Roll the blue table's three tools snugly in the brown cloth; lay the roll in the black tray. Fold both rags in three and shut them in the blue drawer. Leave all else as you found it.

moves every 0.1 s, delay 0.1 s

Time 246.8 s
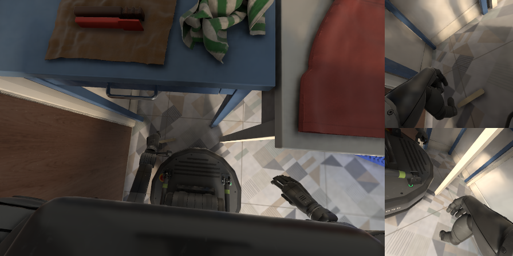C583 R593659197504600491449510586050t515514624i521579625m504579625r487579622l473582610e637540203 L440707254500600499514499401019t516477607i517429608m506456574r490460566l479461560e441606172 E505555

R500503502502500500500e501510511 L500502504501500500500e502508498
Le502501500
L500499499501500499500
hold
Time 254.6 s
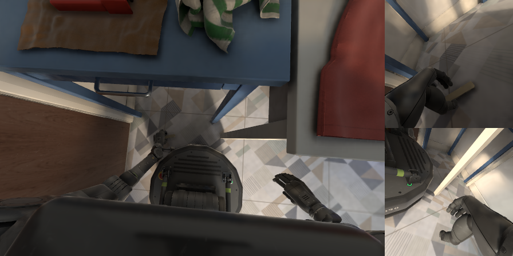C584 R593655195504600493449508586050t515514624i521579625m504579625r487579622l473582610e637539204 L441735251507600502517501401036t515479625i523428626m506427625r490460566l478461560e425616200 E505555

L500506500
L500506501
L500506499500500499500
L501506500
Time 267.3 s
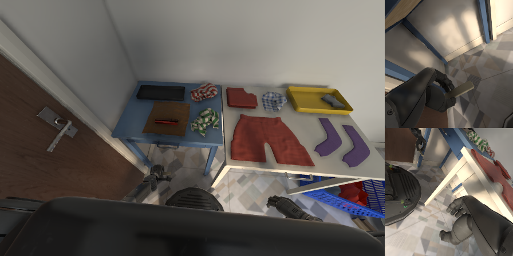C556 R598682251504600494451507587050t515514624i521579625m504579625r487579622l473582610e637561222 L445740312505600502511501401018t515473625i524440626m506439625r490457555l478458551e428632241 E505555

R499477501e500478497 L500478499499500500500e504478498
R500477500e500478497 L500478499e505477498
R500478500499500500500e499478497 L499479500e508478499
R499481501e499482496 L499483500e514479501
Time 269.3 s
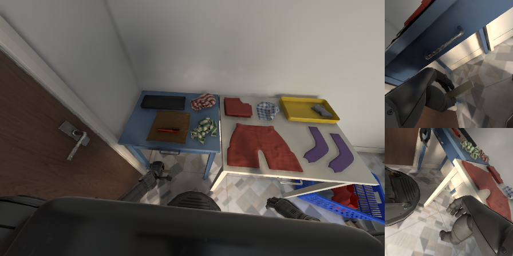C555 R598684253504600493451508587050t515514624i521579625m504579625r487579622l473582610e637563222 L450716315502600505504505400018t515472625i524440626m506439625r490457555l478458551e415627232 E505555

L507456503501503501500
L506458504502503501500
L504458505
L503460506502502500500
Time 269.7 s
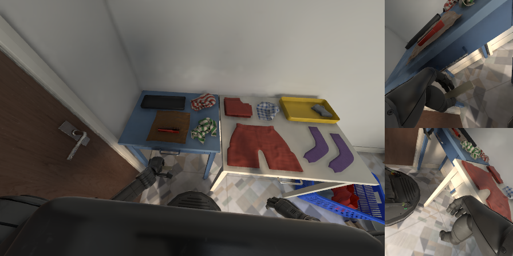C555 R598684253504600493451508587050t515514624i521579625m504579625r487579622l473582610e637563222 L453699316500600507500507400018t515472625i524440626m506439625r490457555l478458551e407623230 E505555

L503459506502502500500e484492503
L503460505502502500500e485492505
L503459505502501500500
L503459506502501500500
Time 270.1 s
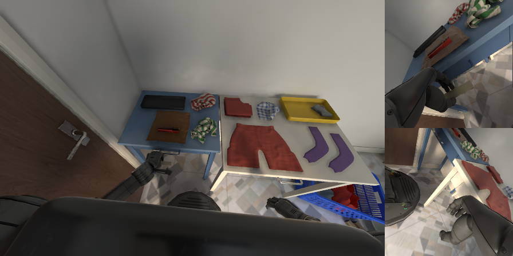C555 R598684253504600493451508587050t515514624i521579625m504579625r487579622l473582610e637563222 L454683318500599510497510401018t515472625i524440626m506439625r490457555l478458551e402620231 E505555

L503459506502501500500
L503459506502502500500
L503460507
L504470516500502500500
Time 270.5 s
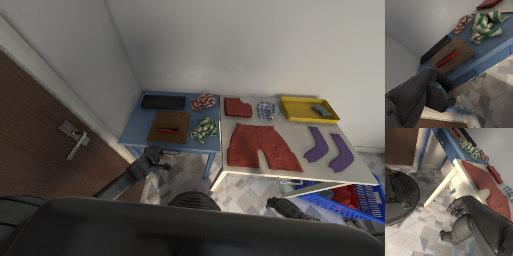C555 R598684253504600493451508587050t515514624i521579625m504579625r487579622l473582610e637563222 L455667320500599513496513401018t515472625i524440626m506439625r490457555l478458551e398618233 E505555

L504482527498502500500e501502531
L504489534497502500500e504503538
L504490536496501500500
L504490535496502500500
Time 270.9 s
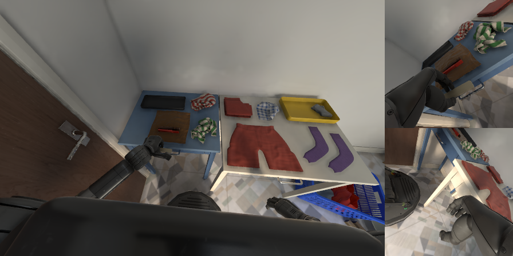C555 R598684253504600493451508587050t515514624i521579625m504579625r487579622l473582610e637563222 L457658329500599512493512401018t515472625i524440626m506439625r490457555l478458551e398619244 E505555

L504491535497502500500
L503497536497501500500
L503504538497500500500
L503508540497500500500
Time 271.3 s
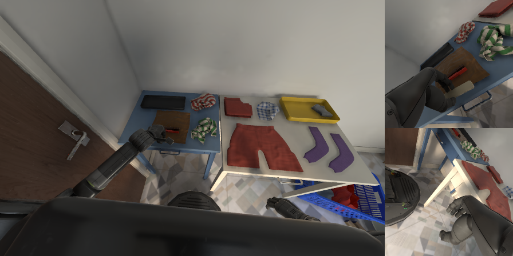C555 R598684253504600493451508587050t515514624i521579625m504579625r487579622l473582610e637563222 L459655341500600507491507401018t515472625i524440626m506439625r490457555l478458551e402620257 E505555

L503509539498500500500
L503509539498500500500
L503509538498500500500
L503509538498500500500
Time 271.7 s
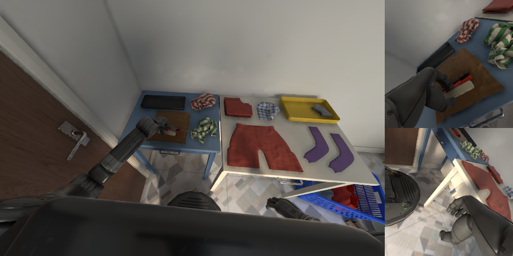C555 R598684253504600493451508587050t515514624i521579625m504579625r487579622l473582610e637563222 L461659356500600503491503400018t515472625i524440626m506439625r490457555l478458551e410620269 E505555

L503508537498500500500
L501505525
L500502512
hold
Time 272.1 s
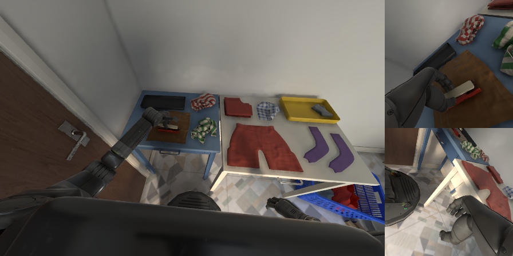C555 R598684253504600493451508587050t515514624i521579625m504579625r487579622l473582610e637563222 L462662370500600500491500400018t515472625i524440626m506439625r490457555l478458551e416618279 E505555

hold
hold
hold
hold
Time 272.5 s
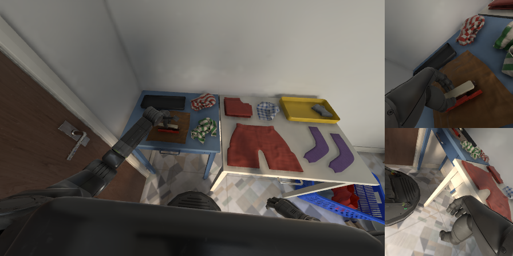C555 R598684253504600493451508587050t515514624i521579625m504579625r487579622l473582610e637563222 L462662370500600500491500400018t515472625i524440626m506439625r490457555l478458551e417618280 E505555

L499502500500499500500
L500504500
L500506500500498500500
L500506501500498500500
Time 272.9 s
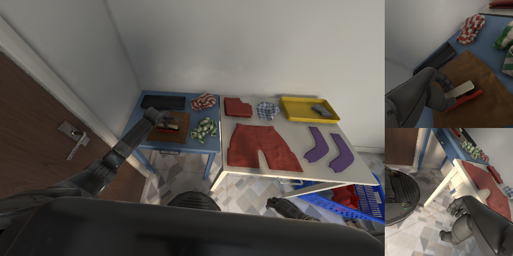C555 R598684253504600493451508587050t515514624i521579625m504579625r487579622l473582610e637563222 L462663370500600500492500400018t515472625i524440626m506439625r490457555l478458551e417619279 E505555

L501506501500498499500
L501506501500498499500
L501506500500498500500
L500506500500498500500
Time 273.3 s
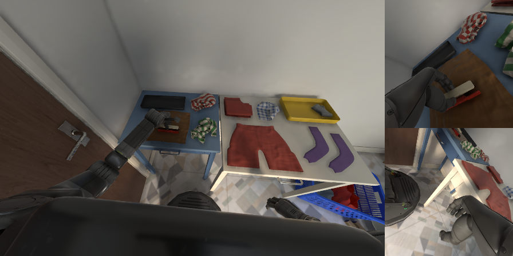C555 R598684253504600493451508587050t515514624i521579625m504579625r487579622l473582610e637563222 L463666370500600500495500400018t515472625i524440626m506439625r490457555l478458551e419619279 E505555

L500506500500498500500
L500505501
L500504501
L499503501
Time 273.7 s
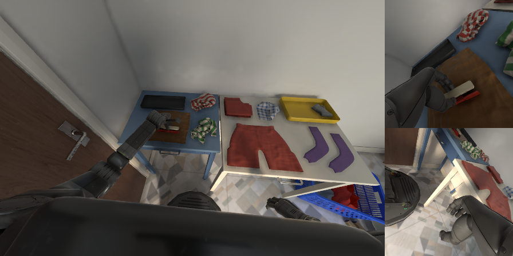C555 R598684253504600493451508587050t515514624i521579625m504579625r487579622l473582610e637563222 L463668370500600500497500400018t515472625i524440626m506439625r490457555l478458551e420620279 E505555

L499503500
L499503500
L500502500
L499502500
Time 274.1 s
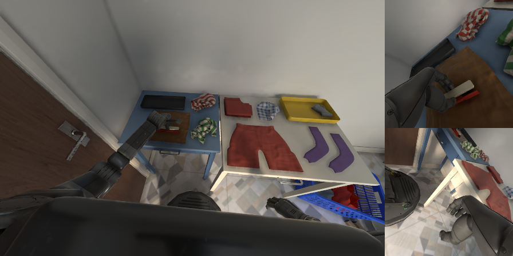C555 R598684253504600493451508587050t515514624i521579625m504579625r487579622l473582610e637563222 L463669370500600500497500400018t515472625i524440626m506439625r490457555l478458551e420620279 E505555

L499503500
L499503500
L499499500
hold
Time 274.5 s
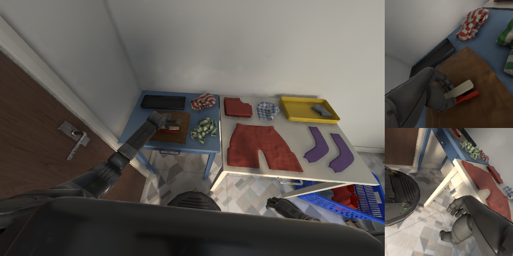C555 R598684253504600493451508587050t515514624i521579625m504579625r487579622l473582610e637563222 L463669371500600501497501400018t515472625i524441626m506439625r490457555l478458551e421620279 E505555

hold
hold
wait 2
Lt501494499i499503499m500502499
Lt499500500i500501500m500501500
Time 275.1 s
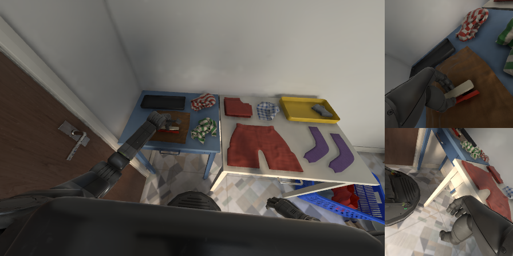C555 R598684253504600493451508587050t515514624i521579625m504579625r487579622l473582610e637563222 L463669370500600500497500400018t515473625i524441626m507439625r490457555l478458551e420620279 E505555

Lt500501500i500499500m500499500
Lt500501500i500498500m500498500
Lt500501500i500497500m500497500
Lt500502500i500497500m500497500
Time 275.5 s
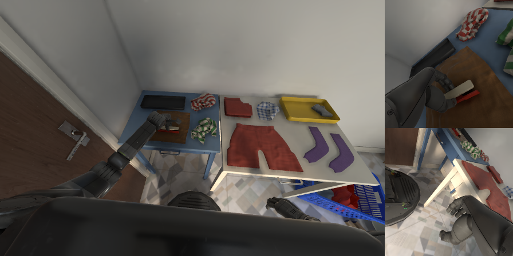C555 R598684253504600493451508587050t515514624i521579625m504579625r487579622l473582610e637563222 L463669370500600500497500400022t514475625i524439626m507438626r490457555l478458551e421620279 E505555

Lt501507500i500490500m500491500r500502504l501502502
Lt501505500i500490500l500501503
Lt501502500m500494500r500502507l501502506
Ll500500504
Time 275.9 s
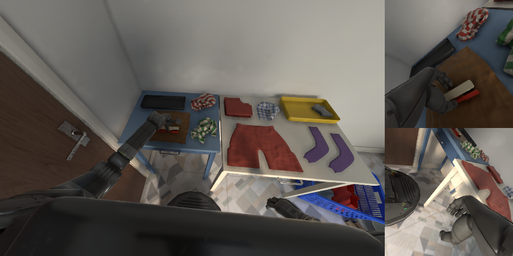C555 R598684253504600493451508587050t515514624i521579625m504579625r487579622l473582610e637563222 L463669370500600500497500400036t515480625i524429626m507429626r490459559l478460553e421620279 E505555

Ll500500502
Lr500500502l500500502
Lr500500502
hold
